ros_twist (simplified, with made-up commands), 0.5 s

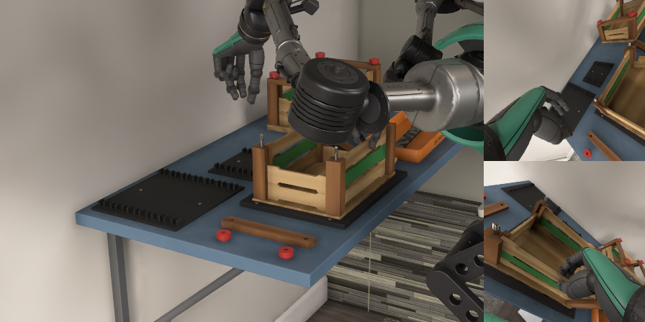R 356 -29 115, 0 -3 -100, 100 -3 0, 2, tips 14 37 124, 23 54 125, 6 55 125, -10 39 58, -22 42 51. L 504 204 259, 1 1 -100, -90 43 0, 26, tips 15 -26 124, 24 -68 125, 6 -67 126, -9 -40 66, -21 -39 60. Base. Camera -285 1435 667, 51 -79 -35, -84 -54 -3

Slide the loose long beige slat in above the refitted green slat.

right_twist: {linear: {x: -0.001, y: 0.000, z: 0.005}, angular: {x: 0.00, y: 0.00, z: 0.00}}
right_gripper: {position: 0.009}
right_thumb: {thumb_x: -0.002, thumb_y: -0.040, thumb_z: 0.011}
right_index: {index_x: 0.004, index_y: 0.024, index_z: 0.007}
right_middle: {middle_x: 0.002, middle_y: 0.025, middle_z: 0.009}
right_ring: {ring_x: 0.000, ring_y: 0.000, ring_z: 0.000}
right_little: {little_x: 0.000, little_y: 0.000, little_z: 0.000}
left_twist: {linear: {x: 0.000, y: 0.000, z: -0.001}, angular: {x: 0.00, y: 0.00, z: 0.00}}
left_gripper: {position: 0.027}
left_thumb: {thumb_x: 0.000, thumb_y: 0.000, thumb_z: 0.000}
left_index: {index_x: 0.000, index_y: 0.000, index_z: 0.000}
left_middle: {middle_x: 0.000, middle_y: 0.000, middle_z: 0.000}
left_ring: {ring_x: 0.000, ring_y: 0.000, ring_z: 0.000}
left_little: {little_x: 0.000, little_y: 0.000, little_z: 0.000}
cmd_vel: {linear: {x: 0.000, y: 0.000}, angular: {z: 0.000}}
